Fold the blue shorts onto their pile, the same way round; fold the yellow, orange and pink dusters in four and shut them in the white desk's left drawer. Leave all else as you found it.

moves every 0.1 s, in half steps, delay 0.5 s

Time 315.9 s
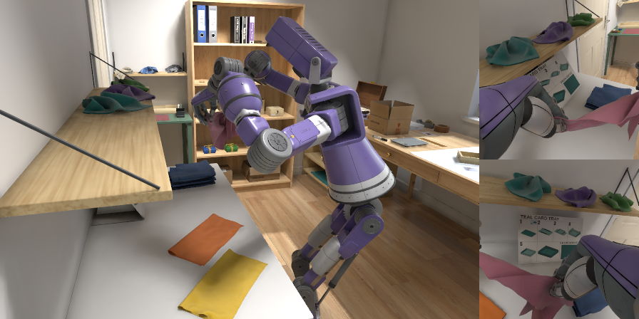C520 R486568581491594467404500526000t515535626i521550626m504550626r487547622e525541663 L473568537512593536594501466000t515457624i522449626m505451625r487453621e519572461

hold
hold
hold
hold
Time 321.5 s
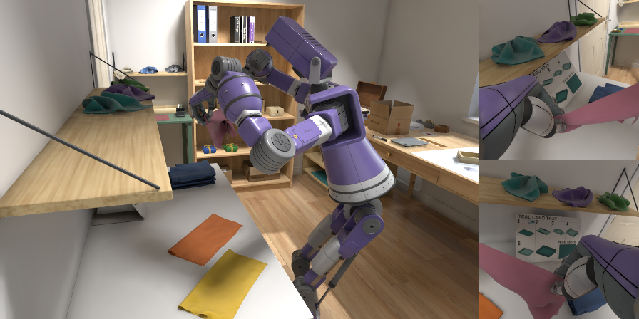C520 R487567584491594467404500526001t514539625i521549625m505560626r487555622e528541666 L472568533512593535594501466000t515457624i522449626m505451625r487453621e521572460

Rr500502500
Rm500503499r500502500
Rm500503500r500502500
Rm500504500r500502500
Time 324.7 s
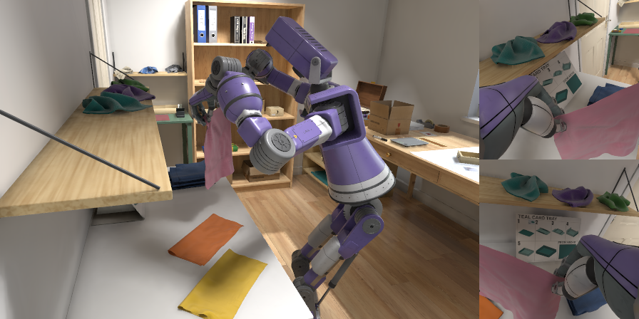C520 R487567584491594467404500526007t513540624i521549625m504574625r487574621e528541666 L472568533512593535594501466000t515457624i522449626m505451625r487453621e521572460

hold
hold
hold
hold
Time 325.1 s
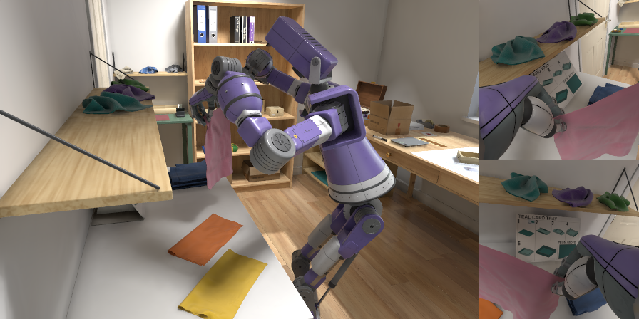C520 R487567584491594467404500526007t513540624i521549625m504574625r487574621e528541666 L472568533512593535594501466000t515457624i522449626m505451625r487453621e521572460

hold
hold
hold
hold
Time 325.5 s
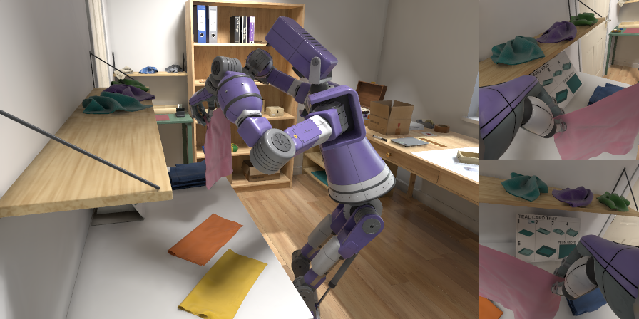C520 R487567584491594467404500526007t513540624i521549625m504574625r487574621e528541666 L472568533512593535594501466000t515457624i522449626m505451625r487453621e521572460

Rt504512496i500502501m499497501r499498501
Rm499495499r499495499
Rt504512496i500502501
Rt504511496i500503501m500495499r499495499
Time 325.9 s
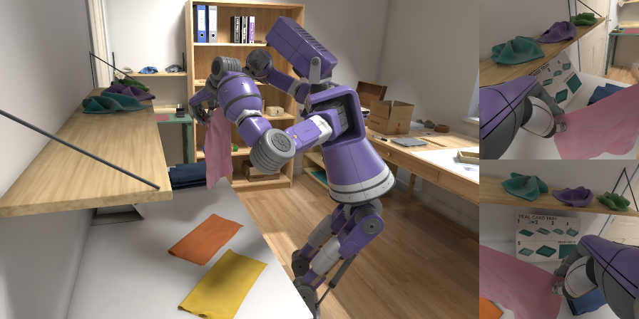C520 R487567584491594467404500526007t513540624i521549625m504574625r487574621e528541666 L472568533512593535594501466000t515457624i522449626m505451625r487453621e521572460

Rm501495498r500495499
Rt503509496i500502500m501495498r500495499
Rt503508496i500502500m500495498r500495498
Ri500503500m500495498r500495498
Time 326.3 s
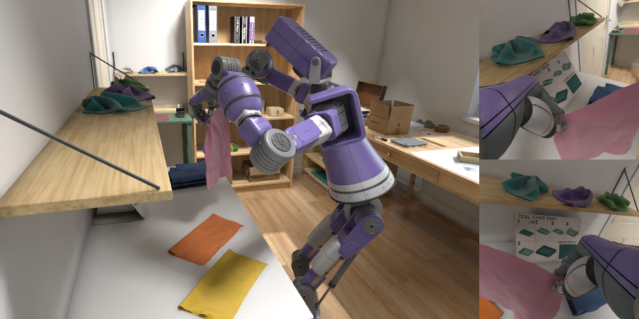C520 R487567584491594467404500526004t513543624i522552626m504572626r487572622e528541666 L472568533512593535594501466000t515457624i522449626m505451625r487453621e521572460

Rt503508496m500495498r501495498
Rt503509496m500495498r501496499
Rt503509496i500503501m500495498r501497499
Rm500495498r500497499
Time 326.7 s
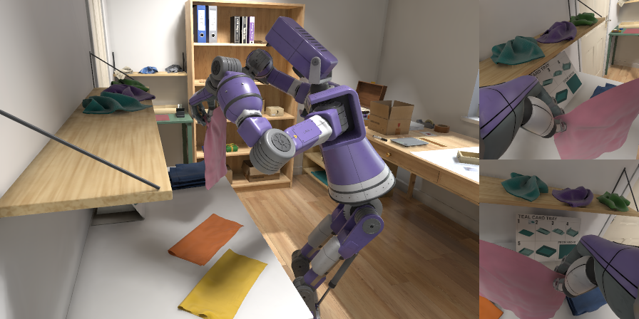C520 R487567584491594467404500526000t514548622i522558628m504565623r486566620e528541666 L472568533512593535594501466000t515457624i522449626m505451625r487453621e521572460

Rt500490503i499490497m500506504r500506504
Rt499488504i498487497m500503505r500503504
Rm500502504
Rm500497501r501497501
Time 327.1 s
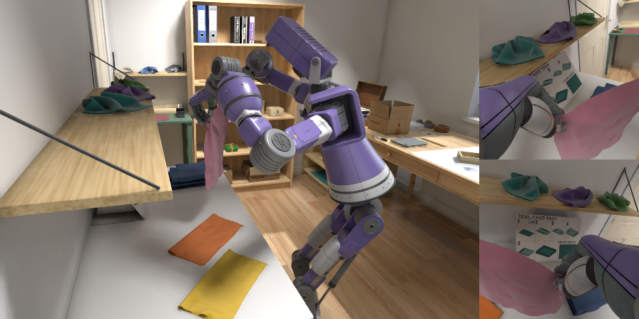C520 R487567584491594467404500526000t515549621i522560628m504560621r487559618e528541666 L472568533512593535594501466000t515457624i522449626m505451625r487453621e521572460

Ri500497499m500495500r500496501
Rm500495500r500496500
Rt501500500m500495500r500495500
Rm500495500r500494500
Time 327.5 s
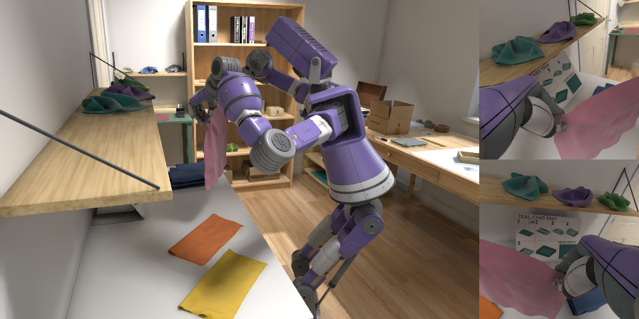C520 R487567584491594467404500526002t515541624i521554627m504563625r487562621e528541666 L472568533512593535594501466000t515457624i522449626m505451625r487453621e521572460

Rm500495500
Rm500495500r500495500
Rm500495500r500494500
Rm500494500r500494500
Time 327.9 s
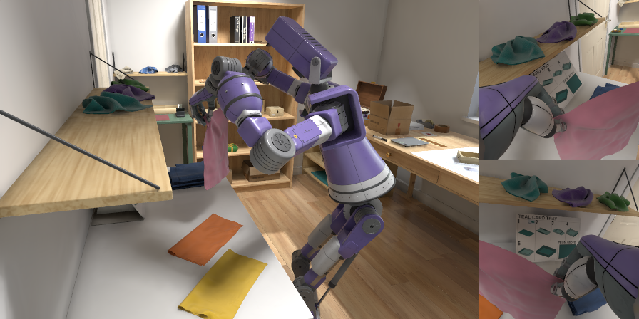C520 R487567584491594467404500526001t514538625i521550626m504558625r487558622e528541666 L472568533512593535594501466000t515457624i522449626m505451625r487453621e521572460

Rt501505499i500497499m500499499
Rt502519493i499489495m501496497
Rt504531486i498482491m501493495
Rt505536482i497478489m501491495
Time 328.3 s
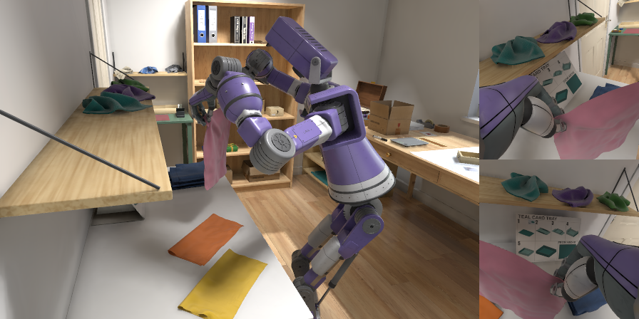C520 R487567584491594467404500526000t514537625i521550625m504553626r487553622e528541666 L472568533512593535594501466000t515457624i522449626m505451625r487453621e521572460

hold
hold
hold
hold
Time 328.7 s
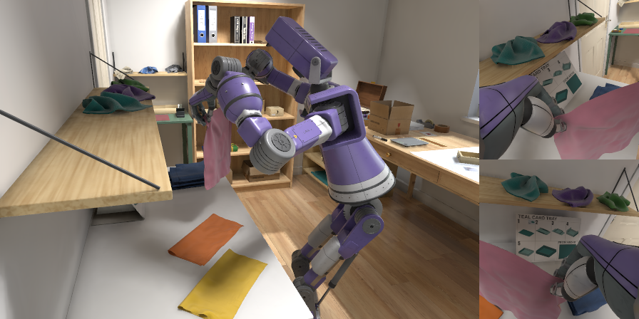C520 R487567584491594467404500526000t515539624i522550625m504549625r487547622e528541666 L472568533512593535594501466000t515457624i522449626m505451625r487453621e521572460

hold
hold
hold
hold
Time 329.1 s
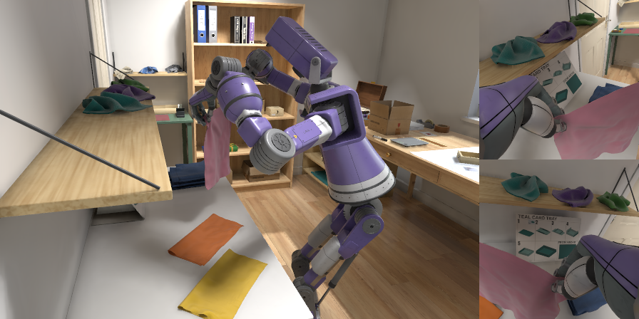C520 R487567584491594467404500526000t514541624i521550625m504549625r487547622e528541666 L472568533512593535594501466000t515457624i522449626m505451625r487453621e521572460

hold
hold
hold
hold
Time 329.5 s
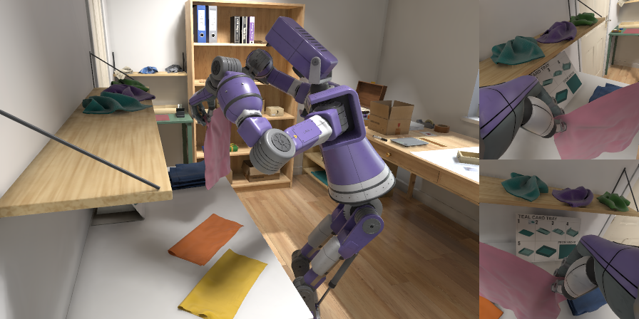C520 R487567584491594467404500526000t514541624i521550625m504549625r487547622e528541666 L472568533512593535594501466000t515457624i522449626m505451625r487453621e521572460

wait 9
R504516498505502499500 L500518500497502501500
R509534496508504498500 L500534500492504502500
R511546497508504498500 L500544500489504503500
R511546497508504498500 L502542501490504506500
R511544497508504498500 L502544501491504504500
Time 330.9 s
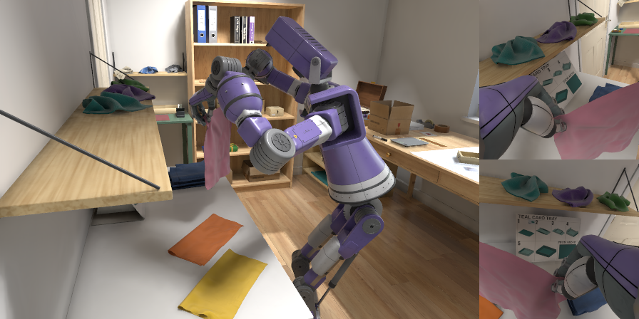C520 R487567584491594467404500526000t514541624i521550625m504549625r487547622e528541666 L472568533512593535594501466000t515457624i522449626m505451625r487453621e521572460

R511544497509506496500 L503544499491506504500
R509544496509506496500 L501544498489506503500
R509544496509504496500 L500544500489504503500
R511544497508504498500 L500544500490504506500
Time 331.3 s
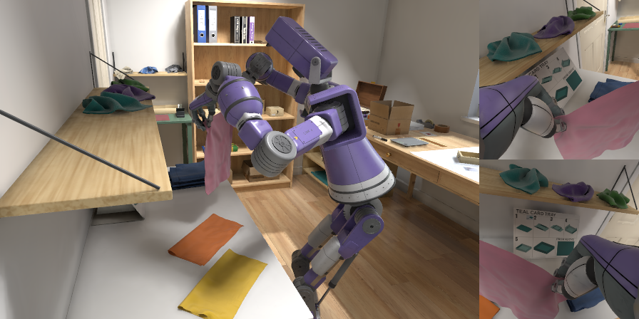C520 R489573583491595471404500528000t514541624i521550625m504549625r487547622e526542664 L472573533512594531593500464000t515457624i522449626m505451625r487453621e522574459

R511544497508504498500e485508482 L502544501490504506500
R511544497508504498500e485506478 L503544499491504504500
R509540496509504496500 L503540499491504504500
R505528499 L500526500
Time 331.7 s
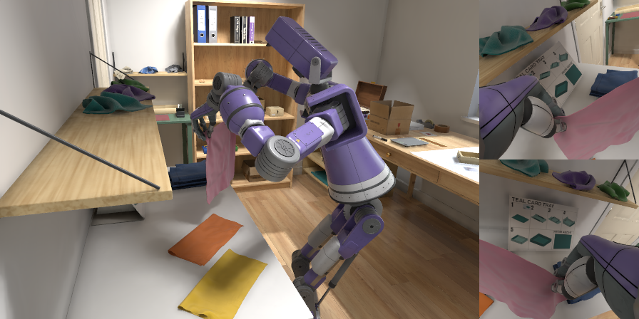C520 R491582583493597477405500532000t514541624i521550625m504549625r487547622e523544661 L472582533510597524592500460000t515457624i522449626m505451625r487453621e524577458

R503510499503502499500 L500510500497502501500
hold
hold
hold
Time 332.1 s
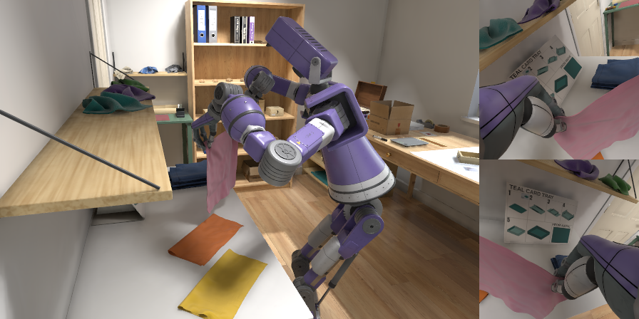C520 R493591582494598483406500534000t514541624i521550625m504549625r487547622e519546658 L472591533508598517591500458000t515457624i522449626m505451625r487453621e526579457

R491512504499500497500 L491512504498500496500
R482526508497500494500 L482524508497500494500
R477532512496500491500 L476530509497500494500
R477530512497500494500 L478530510497500494500
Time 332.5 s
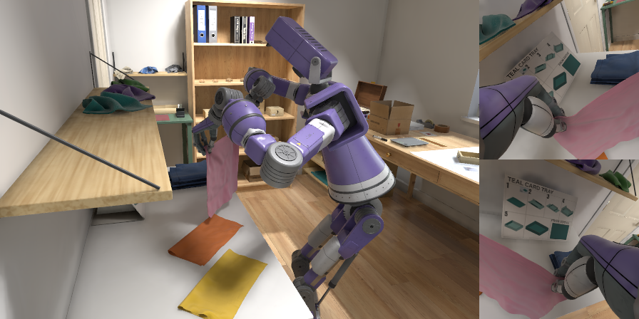C520 R494595582494599486407500536000t515541624i521550625m504549625r487547622e518547655 L472595532507599514590500456000t515457624i522449626m505451625r487453621e527580457

R478532510497500494500 L479532509497500494500e484506516
R478532510497500494500 L477532508497500494500
R472534512 L471534511
R466538515 L466538515
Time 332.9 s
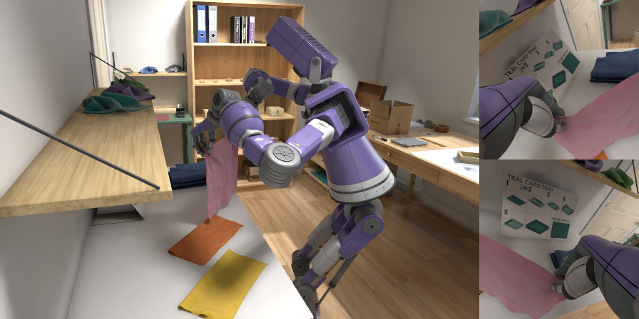C520 R492597583496599485407502536000t515542624i521550625m504549625r487547622e518549657 L471597533509599513590497457000t515457624i522449626m505451625r487453621e525581459

R463542516500500500500 L463542516
R463542516e505520507 L461542515500500500500
R463542516e505518507 L463542516
R460540516e503518506 L461542515
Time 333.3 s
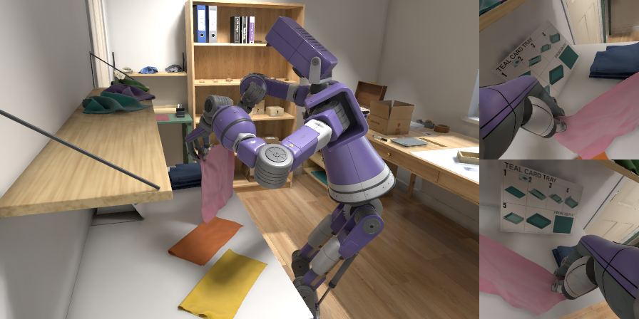C520 R488604585502598483407508535000t515542624i521550625m504549625r487547622e519554660 L466604535514598511590492457000t515457624i522449626m505451625r487453621e522583462

R459542518 L460542516
R459540518501500503500 L459540518501500503500
R462538517 L460536516501500505500
R462538517501500505500 L461540515
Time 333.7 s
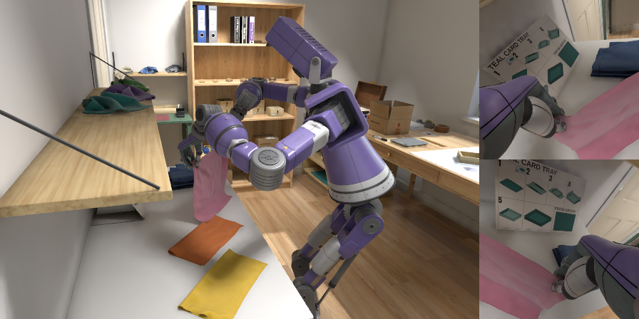C520 R481612588503598483407509535000t515542624i521550625m504549625r487547622e520559661 L459612538515598511590491456000t515457624i522449626m505451625r487453621e518587467

R460540516 L460540516500500504500
R460538516502500504500 L460538516501500505500
R458534517501500505500e497512494 L458536517
R458530517502500508500 L458532517503500506500
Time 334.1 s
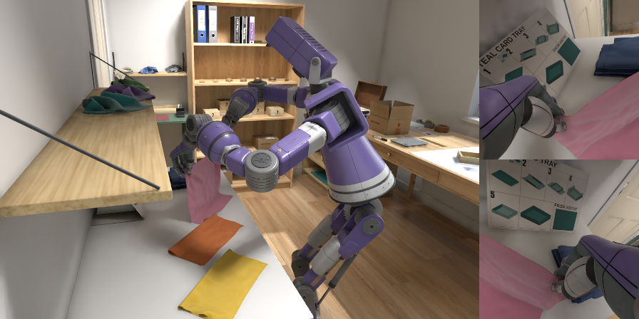C520 R472621592502598483407508535000t515542624i521550625m504549625r487547622e521564662 L450621542515598511590492456000t515457624i522449626m505451625r487453621e515592474

R457530519502500508500 L457530519502500508500
R459532518503500506500 L458532517502500508500
R458530517503500506500 L458530517502500508500
R458530517502500508500 L458530517502498508500
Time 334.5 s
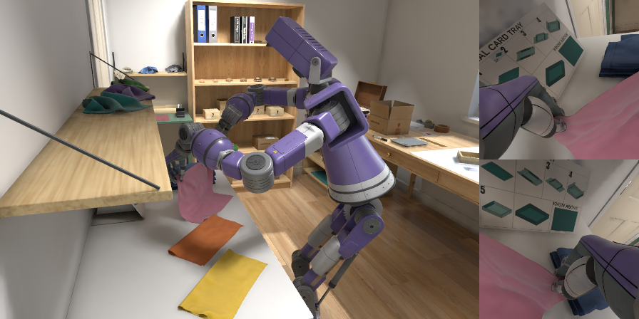C520 R464629595500599484407505535000t515542624i521550625m504549625r487547622e520568662 L442629545512599512590495456000t515457624i522449626m505451625r487453621e512595480

R457530519502502508500 L458530517502498508500
R459530518502502508500 L458528517503500506500
R460524516503500506500e494508487 L460522516503500506500
R464516514501500505500e493504489 L464516514503500506500
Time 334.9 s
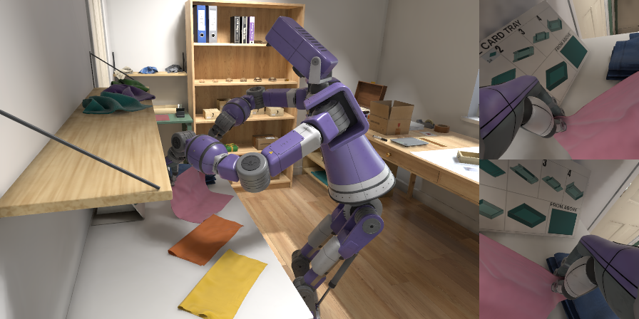C520 R456634599495599486406501535000t515542624i521550625m504549625r487547622e520570661 L434635549508599514590499456000t515457624i522449626m505451625r487453621e510597485

R478506510 L479508509
R494504503
hold
hold
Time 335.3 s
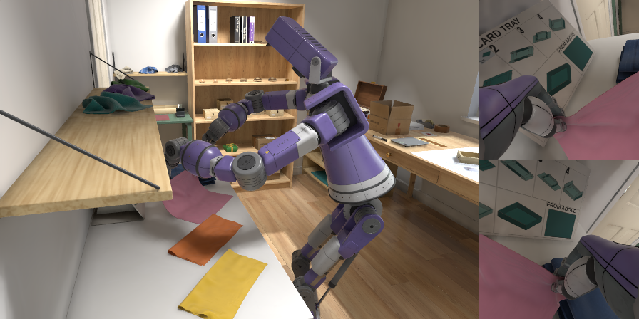C520 R447641603491599488407496536000t515542624i521550625m504549625r487547622e519574659 L425641553503599516590504457000t515457624i522449626m505451625r487453621e507598493

R487506506502500501500 L485506505501500503500
R472512512502500504500 L471512511
R463514516501500505500 L463514516501500505500
R469512514501500505500 L470512512501500505500
